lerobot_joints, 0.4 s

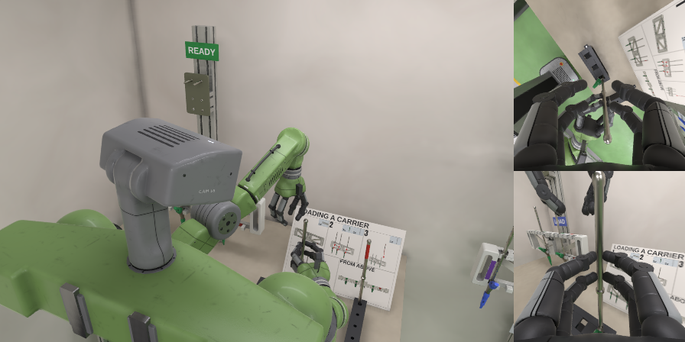R joints 4 -21 36 101 72 -51 52, 603 -86 320, 85 53 0, 53 -85 1, 5, tips 18 -10 147, 18 12 147, -18 11 146, -18 -10 146. L joints -22 66 41 11 75 -165 -115, 630 -21 409, 0 0 -100, 84 -54 0, 34, tips 19 25 146, 18 -26 147, -18 -24 146, -18 25 146. Torso joints 805. Base. Camera -279 -293 1056, 82 34 -46, 40 -92 2
{"right_j1.pos": 4.1, "right_j2.pos": -20.8, "right_j3.pos": 35.7, "right_j4.pos": 101.3, "right_j5.pos": 72.5, "right_j6.pos": -50.9, "right_j7.pos": 52.5, "right_grip.pos": 4, "right_thumb_x.pos": 18.1, "right_thumb_y.pos": -9.6, "right_thumb_z.pos": 146.6, "right_index_x.pos": 18.4, "right_index_y.pos": 11.7, "right_index_z.pos": 146.5, "right_middle_x.pos": -18.4, "right_middle_y.pos": 11.5, "right_middle_z.pos": 146.0, "right_ring_x.pos": -18.4, "right_ring_y.pos": -10.1, "right_ring_z.pos": 146.5, "left_j1.pos": -21.7, "left_j2.pos": 66.2, "left_j3.pos": 41.5, "left_j4.pos": 10.7, "left_j5.pos": 75.4, "left_j6.pos": -165.2, "left_j7.pos": -115.4, "left_grip.pos": 27, "left_thumb_x.pos": 18.6, "left_thumb_y.pos": 24.8, "left_thumb_z.pos": 146.4, "left_index_x.pos": 18.4, "left_index_y.pos": -25.6, "left_index_z.pos": 146.7, "left_middle_x.pos": -18.4, "left_middle_y.pos": -24.4, "left_middle_z.pos": 146.1, "left_ring_x.pos": -18.4, "left_ring_y.pos": 24.6, "left_ring_z.pos": 146.1, "t1.pos": 805.0, "forward.pos": 0.0, "left.pos": 0.0, "turn_left.pos": 0.0}

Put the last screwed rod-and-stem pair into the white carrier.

{"right_j1.pos": 4.1, "right_j2.pos": -21.8, "right_j3.pos": 37.3, "right_j4.pos": 102.1, "right_j5.pos": 70.7, "right_j6.pos": -52.5, "right_j7.pos": 55.4, "right_grip.pos": 0, "right_thumb_x.pos": 18.1, "right_thumb_y.pos": 4.4, "right_thumb_z.pos": 139.6, "right_index_x.pos": 18.4, "right_index_y.pos": -10.2, "right_index_z.pos": 135.6, "right_middle_x.pos": -18.4, "right_middle_y.pos": -5.5, "right_middle_z.pos": 138.0, "right_ring_x.pos": -18.4, "right_ring_y.pos": 8.4, "right_ring_z.pos": 137.5, "left_j1.pos": -21.7, "left_j2.pos": 66.1, "left_j3.pos": 41.7, "left_j4.pos": 10.6, "left_j5.pos": 75.5, "left_j6.pos": -165.2, "left_j7.pos": -115.3, "left_grip.pos": 27, "left_thumb_x.pos": 18.6, "left_thumb_y.pos": 24.9, "left_thumb_z.pos": 146.4, "left_index_x.pos": 18.4, "left_index_y.pos": -25.3, "left_index_z.pos": 145.9, "left_middle_x.pos": -18.4, "left_middle_y.pos": -24.5, "left_middle_z.pos": 146.1, "left_ring_x.pos": -18.4, "left_ring_y.pos": 24.7, "left_ring_z.pos": 146.1, "t1.pos": 805.0, "forward.pos": 0.1, "left.pos": 0.2, "turn_left.pos": 0.0}
